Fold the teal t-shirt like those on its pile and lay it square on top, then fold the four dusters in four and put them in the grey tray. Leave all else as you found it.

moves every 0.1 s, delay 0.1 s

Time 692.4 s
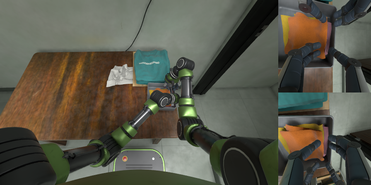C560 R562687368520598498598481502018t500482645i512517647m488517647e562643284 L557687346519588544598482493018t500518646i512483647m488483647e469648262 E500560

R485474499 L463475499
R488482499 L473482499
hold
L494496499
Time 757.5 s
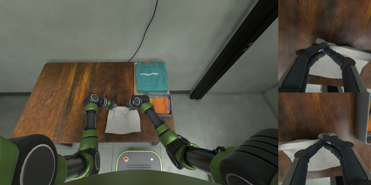C560 R488729349499598520599504489000t500493646i512506647m488504647e548655263 L449729350501598520599497510000t500507645i512495647m488496647e446657253 E500560

R501503527505500500500 L501503527505501500500
R501504526505500500500 L501503526505501500500
R501503527505500500500 L501503526505501500500
R501503527505500500500 L501503527505500500500
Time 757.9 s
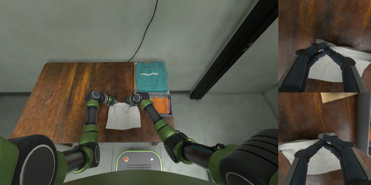C560 R488730358499597525599504490000t500493646i512506647m488504647e545653269 L449730358502597525599496509000t500507645i512495647m488496647e445656260 E500560

R501503527506500500500 L501503527506500500500
R501503527506500500500 L501503527506500500500
R501503527506500500500 L501502527506500500500
R501502527506500500500 L500502527506500500500
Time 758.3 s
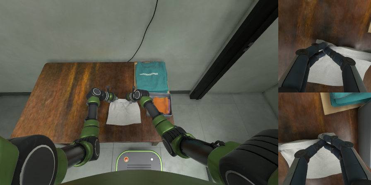C560 R488732367499595531599505490000t500493646i512506647m488504647e543651275 L449732367502595531599495509000t500507645i512495647m488496647e444655266 E500560

R501502526506499500500 L500501526506500500500
R501501523506499500500 L500501523506500500500
R501500518505500500500 L501501518505500500500
R501499511 L501500511
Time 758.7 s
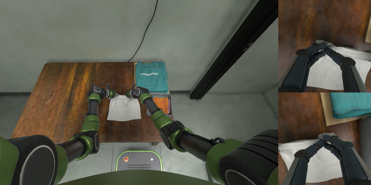C560 R488732375499593536599505491000t500493646i512506647m488504647e541649280 L449732375502593536599495509000t500507645i512495647m488496647e443653272 E500560

hold
hold
hold
hold
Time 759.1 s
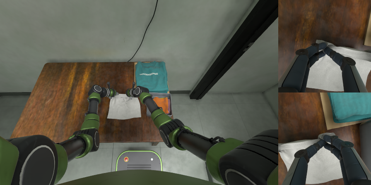C560 R488732376499593537599505490000t500493646i512505647m488504647e541648281 L449732376502593537599495508000t500507645i512495647m488496647e443653273 E500560

R501497497499499500500 L501497498499500500500
R501495495 L501494495
R502492492498499500500 L502491491498500500500
R502490489497500500500 L502489487497499500500
R503488485496500500500 L503489484496499500500
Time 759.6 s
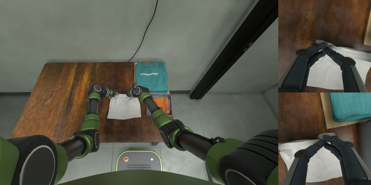C560 R488731375498593536599505491000t500493646i512505647m488504647e542649279 L449731375502593536599495509000t500507645i512495647m488496647e444653271 E500560

R503489482495500500500 L503490481495499500500
R503491479494499500500 L503491479494499500500
R503493478494499500500 L503493477494499500500
R503495476494498500500 L503495476494499500500
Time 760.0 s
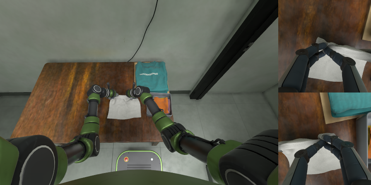C560 R489728371498595532600505491000t500493646i512506647m488504647e543651276 L450728370502595532599495510000t500507645i512495647m488496647e444654268 E500560

R503496476495498500500 L503496474495499501500
R503498475495498500500 L503498474495499500500
R503499476494498500500 L503499474495499500500
R502502476494498499500 L502502475494500500500
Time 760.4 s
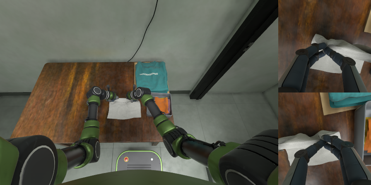C560 R490727363498597526600504493000t500493646i512506647m488504647e545653272 L451727362501597526599496511000t500507645i512495647m488496647e445656262 E500560

R502505477494497499500 L502505476494500501500
R502509477494497499500 L502508476494501501500
R502511478494497499500 L502510477494500501500
R502513479494497499500 L502512477494501500500
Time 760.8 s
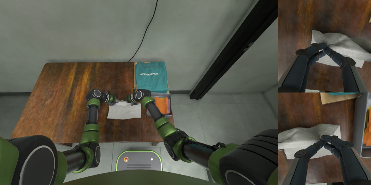C560 R490729355498598519600503496000t500493646i512505647m488504647e546654268 L451729354501598519599497512000t500507645i512495647m488496647e446656257 E500560

R501513480494497499500 L502513478494501500500
R501514481494497499500 L501514479494501501500
R501515481494497499500 L501515480495501501500
R501517482495497499500 L501517481495501501500
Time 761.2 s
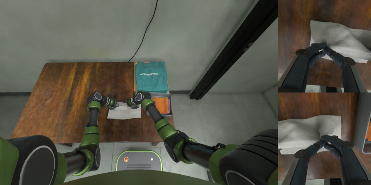C560 R491733350499599513600502499000t500493646i512505647m488504647e547654268 L452732348501599514599498511000t500507645i512495647m488496647e446657255 E500560

R501517483495498499500 L502518482495502501500
R501518485496497499500 L502519483495502501500
R501518487496497499500 L502519485495502501500
R502517489496497499500 L501517488496502501500
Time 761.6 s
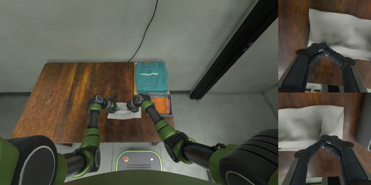C560 R491738344500600508600500501000t500493646i512505647m488504647e546654268 L452738342500600508600500509000t500507645i512495647m488496647e446657254 E500560

R502516491497497499500 L501516490497502501500
R501513493498497499500 L501513492497502501500
R501511494498498499500 L501511494
hold
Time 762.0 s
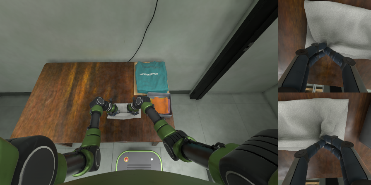C560 R491744341501600504600499505000t500493646i512505647m488504647e545653269 L452744339499600504600501507000t500507645i512495647m488496647e446657255 E500560

R501503498
hold
hold
hold
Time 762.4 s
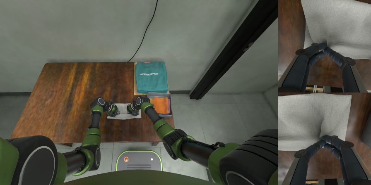C560 R491746340501600503600499506000t500493646i512505647m488504647e545653270 L452745338498600503600501507000t500507645i512495647m488496647e446657256 E500560

R500500497500501500500 L501500495500499500500
R500501495500502500500 L501502491500497500500
R500504493500503500500 L500504488499495500500
R501505493499504500500 L500506488498495500500
R501507494498504500500 L500507491498495499500
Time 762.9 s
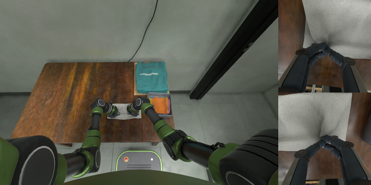C560 R491746339501600502600499504000t500493646i512505647m488504647e545653270 L452746336498600502600501510000t500507645i512495647m488496647e446657254 E500560

R501508496498503501500 L500507495498496499500
R500506498498502501500 L500506497
hold
hold
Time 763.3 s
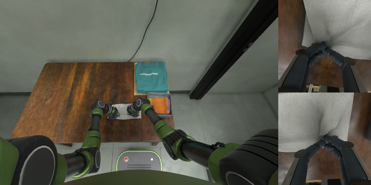C560 R491748339501600500600499500000t500493646i512505647m488504647e545653271 L452748335499600500599501514000t500507645i512495647m488496647e446657254 E500560

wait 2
R502502499t500510495i500493497m500493497 L499501499t500492496i500506497m500506497
R504502499t500496498i500506499m500507499 L498501499t500505500i500493500m500492500
R505502499t500481500i500521500m500522500 L497501499t500520500i500478500m500477500
R506502499t500475500i500526500m500528500 L496501498t500526501i500478500m500473500
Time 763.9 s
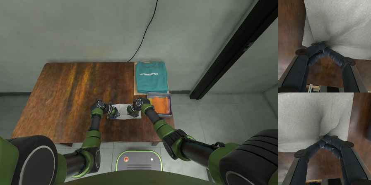C560 R491748339500600500600500500000t500492646i512506646m488505647e545653271 L452748335500600500599500514000t500507645i512495646m488495647e446657254 E500560

R505500499t500476500i500525500m500528500 L496500498t500527501i500475500m500478500
R505500498t500481500i500520500m500522500 L496500498t500522500i500480500
R505501498t500487499i500514499m500516499 L496500498t500516499i500484499
R506500499t500491500i500510500 L496500498i500489499
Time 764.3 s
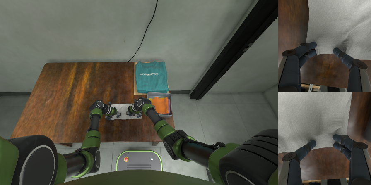C560 R493748339501600500600499500047t500468645i512531646m488532646e545653270 L451748334500600500599500514047t500533645i512469646m488470647e446657254 E500560

R506500499t500497500i500504500m500505500 L495500499t500504500i500499500m500502500
R505500499t500509499i500492500m500493500 L496500499t500490500i500509500m500506499
R505500499t500517498i500485499m500485500 L496500499t500482499i500515500m500511498
R505500499t500519497i500484499m500484499 L496500499t500480497i500515498m500511497
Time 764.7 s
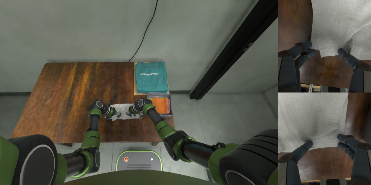C560 R494749338500600500600500500059t500463645i512538646m488540646e546653269 L449749334499600500599501514057t500541645i512463646m488470647e446657254 E500560

R505500499t500513497i500488498m500488498 L495500498t500485497i500512498m500510498
R505499500t500507499i500492499m500492499 L495499499t500493499i500507499
R505499500t500502501i500496500m500496500 L495499499t500499501i500503501m500503501
R505499500t500499502i500499501m500499501 L496499499t500501502
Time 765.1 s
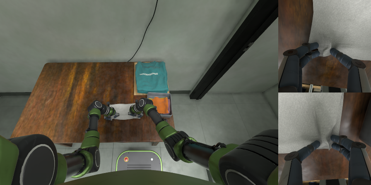C560 R496749338501600500600499500025t500481642i512522644m488524644e547654269 L448749334499600500599501514024t500521642i512478644m488482644e446657254 E500560

Rt500498502 Lt500502502i500500501m500500501
R502499499i500501501m500500501
Rt500498501m500500501 Lt500501501m500500501
Rm500501501 Lt500501501m500499501
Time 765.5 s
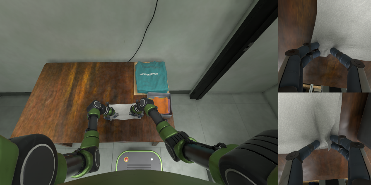C560 R497749338501600500600499500026t500479644i512521645m488523645e547654268 L447749334499600500599501514025t500523644i512479646m488483645e446657254 E500560

Li500499501
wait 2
R501500499t500499501i500501501 L500500499
R502499499 L499499499i500501500
R503498499 L498498499
R504496499 L497496499
R503493499i500499500 L497494499
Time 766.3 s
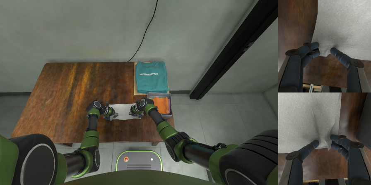C560 R498748338501600500600499500028t500477645i512522647m488523646e547654268 L446748334499600500599501514026t500523645i512478646m488482646e446657254 E500560

R503491499i500499500 L498491499
R502488499500499500500 L499488499500501500500t500507500i500492500m500489500
R502487499t500496500i500504500m500502500 L500487499t500510500i500489500m500486500
R500485501t500489500i500510500m500509500 L501485499501502500500
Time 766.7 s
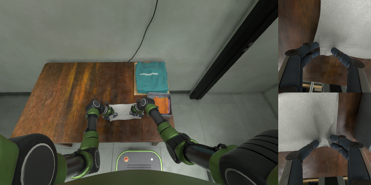C560 R498746338501600500600499501028t500477646i512522647m488523646e548654266 L446746333499600500599501513033t500527645i512475647m488478646e446657253 E500560

R499484504501499500500t500490500i500510500 L503485499502502501500m500493500
R497483507502498500500 L506484499503503501500i500498500
R496483509 L508484499504503501500
R495484510502499500500 L508485499504503500500
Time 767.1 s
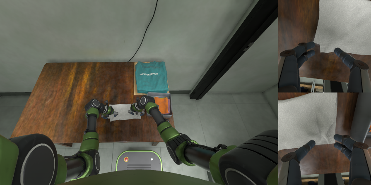C560 R498741340501600501600499502047t500467646i512531647m488532646e549655266 L447741333499600502599501511048t500533645i512468646m488468646e446657251 E500560

R496486509502499500500 L508487499504503500500
R497491506
hold
hold
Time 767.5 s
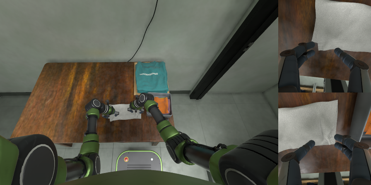C560 R497737343501600503600499503048t500467646i512532647m488532646e548654267 L449737334499600506600501508048t500533645i512468646m488468646e447657247 E500560

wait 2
R500499499
L500498499
R500498499e501506499 Le500506499
Re501511498 Le500510498
Re502516496 L501499499e501515497
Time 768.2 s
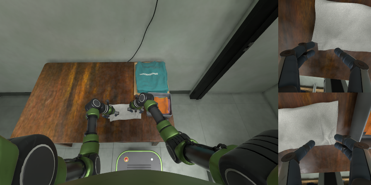C560 R493735342501600503600499503048t500467646i512532647m488532646e544653266 L445735332499600506600501508048t500533645i512468646m488468646e444656246 E500560

Re502519496 Le501518497
Re502521496 Le501520496
Re502524496 Le501523496
Re502526496 Le501525497
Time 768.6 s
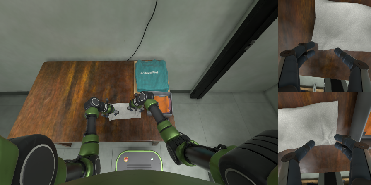C560 R495730339501600503600499504048t500467646i512532647m488532646e548654262 L447731330499600506600501509048t500533645i512468646m488468646e447656242 E500560

Re502528496 Le501527497
Re502529497 Le500528498
Re501529498 Le500529498
Re501529499 Le500529499
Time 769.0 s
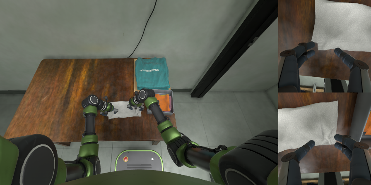C560 R493720342501600503600499503048t500467646i512532647m488532646e546651263 L445720333499600506600501508048t500533645i512468646m488468646e444654244 E500560

R501499500e500529499 Le500529500
Re500529500 Le500529501
Re500529501 Le500529501
Re499528501 Le500528502
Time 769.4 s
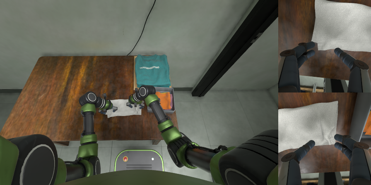C560 R490710341501600503600499503048t500467646i512532647m488532646e544651261 L443710331499600506600501508048t500533645i512468646m488468646e442653241 E500560

Re499525502 Le500525502
R500500499e499521502 Le499522503
Re499517502 L500500499e499518503
Re499514502 Le499514503
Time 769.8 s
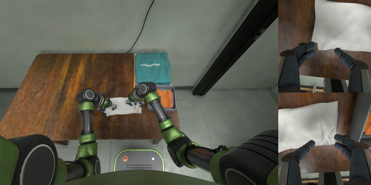C561 R493707345501600503600499503048t500467646i512532647m488532646e547658265 L446707335499600506600501508048t500533645i512468646m488468646e444660246 E500560

hold
hold
hold
hold
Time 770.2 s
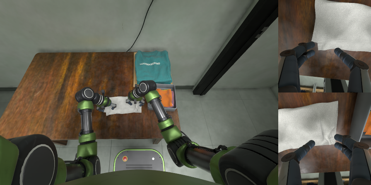C560 R494699339501600503600499503048t500467646i512532647m488532646e546652259 L446699330499600506600501507048t500533645i512468646m488468646e444654241 E500560

R501500502t500504500i500496500m500496500 L504500499t500496500i500504500m500504500
R501499506t500503499i500498499m500498500 L507500500t500498500i500502500m500502500
R500497511t500508498i500494499m500495499 L512501500t500493499i500506499m500505499
R500496515499500500500t500502500i500499500m500499500 L516501501501501501500t500499500i500501500m500501500
R500496518t500506499i500495500m500496500 L519501501t500493499i500505499m500505499
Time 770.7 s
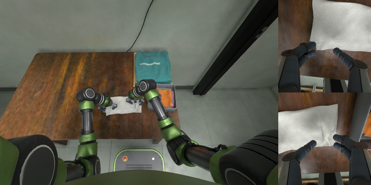C560 R494699341501600503600499503040t500472644i512528646m488529646e546652261 L448700330499600506600501507041t500529645i512472646m488471646e444654241 E500560

R499496519t500498501i500500501m500499501 L521501502501501501500t500500501i500500501m500500501
R499496518499500501500 L522501502500501501500t500496500i500503500m500502500
R498496517499500501500t500497501 L523502502t500503501i500499501m500499501
R498497515i500501500 L523503502500502501500i500499500
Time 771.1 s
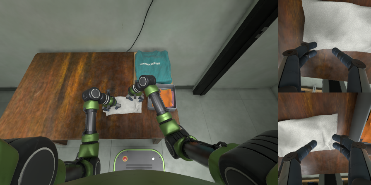C560 R493697347500600501600500503039t500472645i512527647m488528647e544650266 L454700331497600507600502506036t500526645i512474646m488473646e444654240 E500560

R498498514499501500500 L523504502
R498499512 L524506502500502500500t500501500
R498499512499500500500 L524508502499502500500
R497499510499500500500 L522511502499502500500
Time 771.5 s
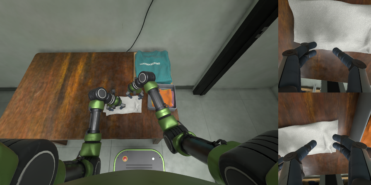C560 R492697352500600500600500502040t500471646i512528647m488528647e542648272 L463702332497600506600503504040t500529646i512472647m488472647e444654241 E500560

R496499510498500500500 L520513502499502500500
R495499509 L515514501
R495500508 L511514500
R494499506499500500500 L507515499
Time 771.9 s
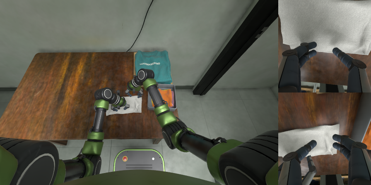C560 R491697355500600498600500502040t500471646i512528647m488528647e540646276 L468706332497600505600503502040t500529646i512472647m488472647e444654243 E500560

R494500504 L505515498
R495499503 L503513499
R496499502 L502511499
R498499501
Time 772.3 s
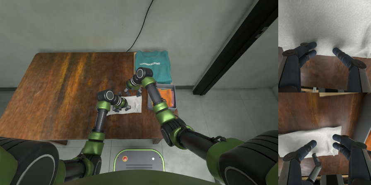C560 R489697356500600497600500502040t500471646i512528647m488528647e539645278 L469711332497600505600503502039t500528645i512472647m488472647e444654243 E500560

hold
R500500500
Lt500502501
hold
Lt500503501
hold
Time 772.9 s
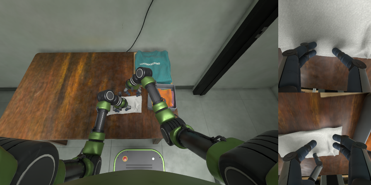C560 R489697357500600497600500502040t500471646i512528647m488528647e539645279 L469711333497600505600503502038t500528645i512472647m488472647e444654243 E500560

Lt500498501i500504500m500504500
L499503499t500497501i500505500m500505500
L497503499t500496501
L495504499t500496500i500505500m500505500
L494504499t500495500i500505500m500505500
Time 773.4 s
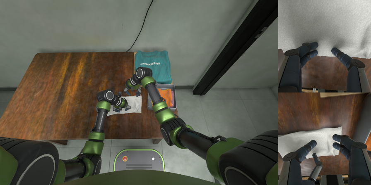C560 R489697357500600497600500502040t500471646i512528647m488528647e539645279 L469711333498600506600502502032t500525645i512477647m488476647e444654243 E500560

L494504498t500495500i500505500m500505500
L494504498499500501500i500505500m500505500
L495504498t500496500i500505500m500505500
L495503498t500496500i500505500m500504500
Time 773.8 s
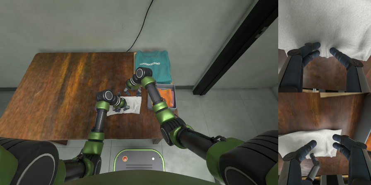C560 R489697357500600497600500502040t500471646i512528647m488528647e539645279 L468711333498600505600502502022t500521645i512482647m488482646e444654243 E500560

L495503498t500501500i500505500m500504500
L494503498i500505500m500504500
L494503498i500505500m500504500
L494503498i500505500m500504501
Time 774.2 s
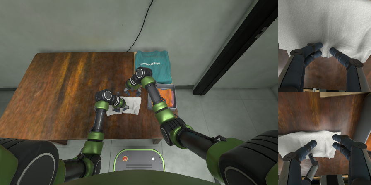C560 R489697357500600497600500502040t500471646i512528647m488528647e539645279 L466711333497600505600502502017t500522645i512487647m488487646e444654243 E500560

L495503498t500501500i500505500m500504500
L495504498i500505500m500504500
Li500505500m500504500
Lt500502500i500505500m500504500
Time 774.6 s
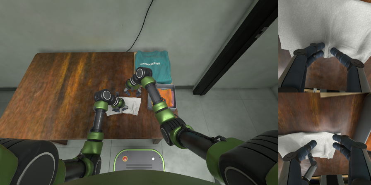C560 R489697357500600497600500502040t500471646i512528647m488528647e539645279 L465711333497600505600503502013t500523645i512494646m488492646e444654243 E500560

Lt500502501i500504500m500504501
L499503498i500505500m500504501
Lt500502501m500504501
Li500501500m500502500
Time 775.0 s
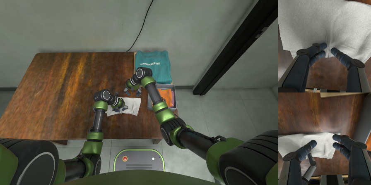C560 R489697357500600497600500502040t500471646i512528647m488528647e539645279 L464711333497600505600503502010t500524645i512498647m488497646e444654243 E500560

Lt500495499i500504498m500503498
Lt500489497i500508496m500507496
Lt500485495i500510494m500509495
hold
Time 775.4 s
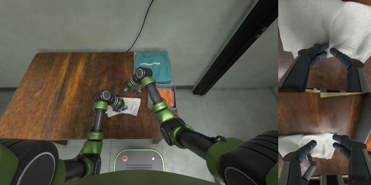C560 R489697357500600497600500502040t500471646i512528647m488528647e539645279 L464711333497600505600503502001t500520644i512502645m488501644e444654243 E500560

Li500507497
hold
L500501498501500501500
R499500499 L500500498503500501500
R497500499 L500499498505500501500
R495500498 L500497497508500500500
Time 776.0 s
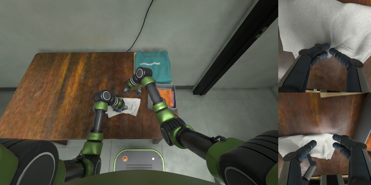C560 R489697357500600497600500502040t500471646i512528647m488528647e539645279 L464711332497600507600503502000t500519643i512503644m488502644e444654242 E500560

R492500498 L500496497512500500500
R490500497 L500494497515500500500
R488500497500501499500 L500494497517500501500t500490497
R486501496 L500494497520501501500
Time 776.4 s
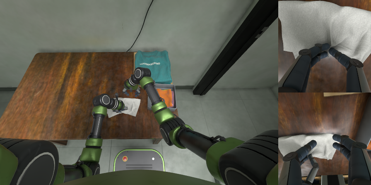C561 R486697356500600497600500502040t500471646i512528647m488528647e538645279 L464710332497598519600503503000t500519643i512503645m488502644e444654236 E500560

R483502496 L500495496520501501500
R479503496499501499500 L499495496519501500500m500507497
R475504495 L499496497515500500500t500489496i500508496
R473506495498502499500 L499497498510500500500
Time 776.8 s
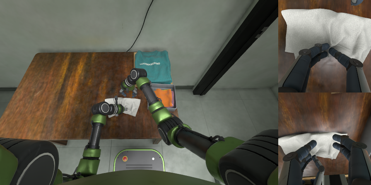C560 R481698355502600497600498501040t500471646i512528647m488528647e536644280 L464708332497592539600503502000t500519644i512503645m488502644e443653225 E500560

R473508495
R475509495
R480510495
R484511495
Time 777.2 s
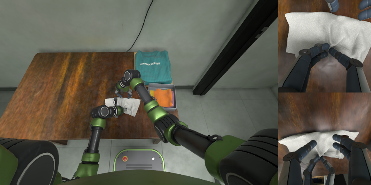C560 R472701354502600495600497499040t500471646i512528647m488528647e532642282 L464708332497590544600503502000t500519644i512503645m488502644e443652220 E500560

R489511495
R492510496501500501500
R496507497
hold
